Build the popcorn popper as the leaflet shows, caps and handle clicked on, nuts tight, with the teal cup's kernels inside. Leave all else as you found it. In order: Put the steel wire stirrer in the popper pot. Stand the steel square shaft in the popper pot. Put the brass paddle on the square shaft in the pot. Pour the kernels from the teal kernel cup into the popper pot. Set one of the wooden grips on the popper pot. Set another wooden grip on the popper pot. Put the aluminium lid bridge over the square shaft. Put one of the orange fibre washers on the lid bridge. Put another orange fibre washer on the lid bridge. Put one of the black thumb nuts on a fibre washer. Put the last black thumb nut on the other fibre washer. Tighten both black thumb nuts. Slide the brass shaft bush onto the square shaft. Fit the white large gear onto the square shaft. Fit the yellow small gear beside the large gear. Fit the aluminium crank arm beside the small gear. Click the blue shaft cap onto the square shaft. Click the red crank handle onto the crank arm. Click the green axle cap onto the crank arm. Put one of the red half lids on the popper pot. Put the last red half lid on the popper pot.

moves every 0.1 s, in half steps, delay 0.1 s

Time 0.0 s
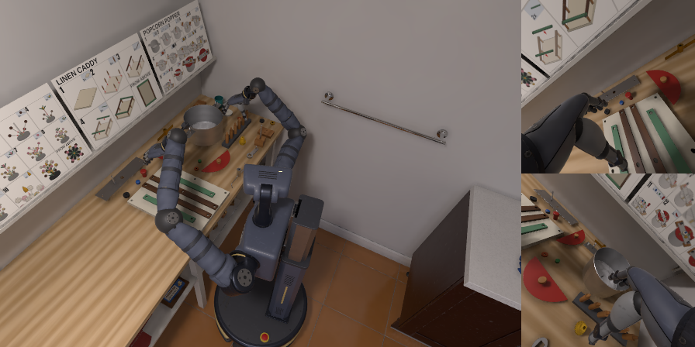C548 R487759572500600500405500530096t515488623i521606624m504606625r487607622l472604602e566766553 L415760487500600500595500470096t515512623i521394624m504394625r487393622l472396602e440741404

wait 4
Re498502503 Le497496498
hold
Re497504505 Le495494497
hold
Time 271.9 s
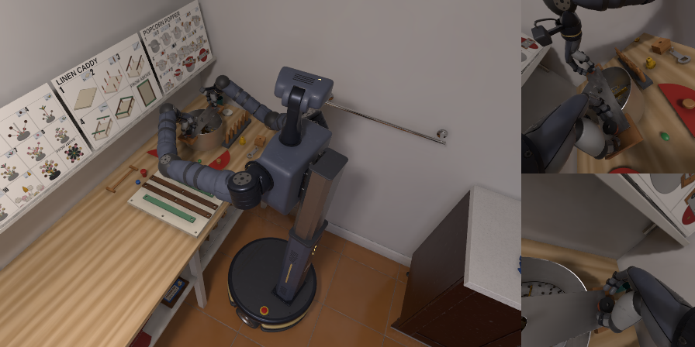C548 R454775616500600501449499586040t515519624i523574625m506574625r490541566l478539559e536760568 L431775556500600500459500409040t516481624i524426625m506426625r490460566l479461559e433732458

Rm500499500
R505500496t501503500i500499500m500498500 Lt500497500i499501500m500501500
R511500493t501508499i500496500m500496499r500500498l501500499 L499500497t500492499i499504499m500504499r500500498l500500499
R513500494500486500500t500503500i500499500m500498500r500499500l501500500 L499500497500478500500t500496500i500502500m500502500r499500500l500501500
R507500497498466499500t501509499i500495500m500495499r500500498l500500499 L499500497500444500500t500490498i500505499m500505499r500500498l500500499
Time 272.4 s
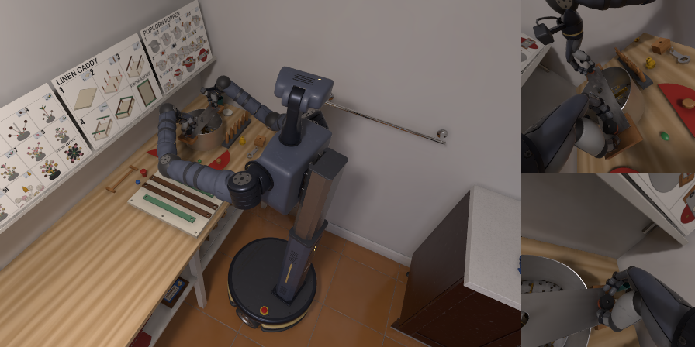C548 R456775615500600500446499584032t515525623i523572625m506571625r490540565l479539559e538762568 L430776556500600500464500407032t516476624i523429625m506428625r490460565l479461559e432732457

R503498499500452500500t500497501i501500500m500501500r500500501l500500501 L501500498500424500500t499503501i500499501m500499501r500500501l500500501e485504467
R502498501500446500500i500501500 L502498501500416500500e495516481
R502500501500446500500t499494501i500502500m500503501 L502500501500412500500
R502500501500442500500t499497500 L502500501500406500500
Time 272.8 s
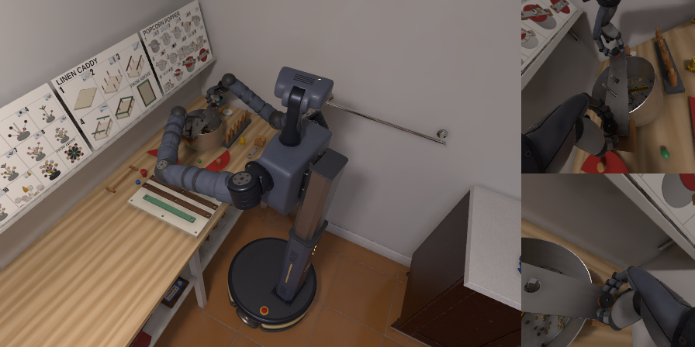C548 R456775614500600501419500558035t515522624i524572625m506572625r490540566l479539560e542760571 L431776556500600500523500403035t515478625i523428626m506428626r490460566l479461560e431734452

R500498500499438502500t500502500i500499500m500499500 L499500502500402500500t500498500i500503500m500502500
R500498500499456502500t500506500i500495500m500495500 L499498502500426500500t500494500i500506500m500506500
R502500501499480502500m500495500 L502500501500466500500i500506500
R500500500t500505500i500495500m500495500 Lt500495500i500506500m500506500
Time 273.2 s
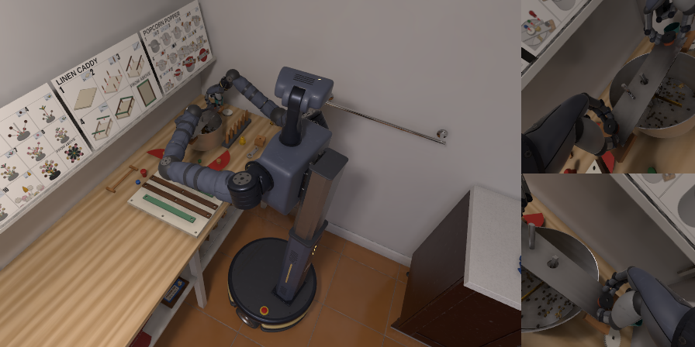C548 R456775615499600500405499530027t515526625i524568625m506568625r490540566l479539560e544758574 L431775556500600501567500426026t515473625i523432626m506432626r490460566l479461560e433734457

Rt500505500i500495500m500495500 Lt500495500i500502500m500506500
Rt500500499i500495500m500498500 Lt500497499i500503499m500502499
Rt500502500i500499500 Lt501486496i499509497m500506497r500500498l500500498
Rt501514496i499495498m500493497r500500498l500500499 Lt503475491i498515495m500512494r500500497
Rt503526492i498489496m499488495r500500497l501500497 Lt503470488i498517495m500514494r500500497l501500497
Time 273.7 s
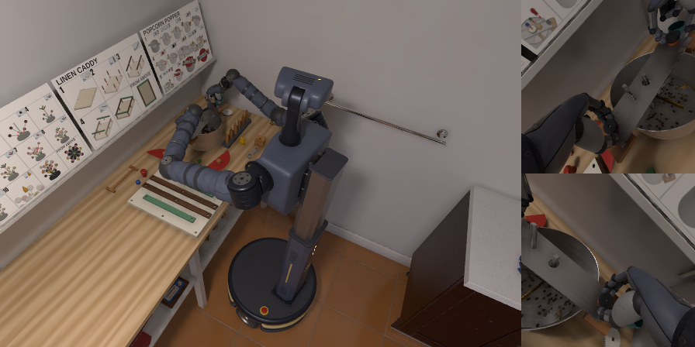C548 R456775615499600500405499530024t515526624i524565626m506566626r490540566l479539560e544758574 L431775556500600500567500426022t515472624i524434626m506434625r490460566l479461559e433734458

Rt503532487i498485495m499485493r500500497 Li498517494r500500497
Rt503530488r500500497l501501497 Lt503471488i497518494m499514494r500500497l501499498
Rt503530488m500485493r500500497 Lr500500497l501499498
Rr500500497l500500498 Lr500500497l500500498
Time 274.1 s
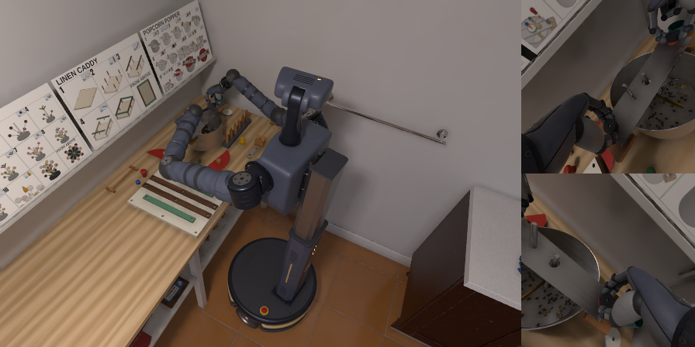C548 R456775615499600500405499530020t515530624i524564625m506565625r490540562l479540556e544758574 L431776556500600500567500426020t515470624i525434625m506435625r490460561l479460556e433734457

Rm500485494r500500497l500500498 Lr500500497l500500498
hold
R500498500500502500500r500501497l500501498 Lr500499498l500499498
R500498500501528498500 L501500498500528500500
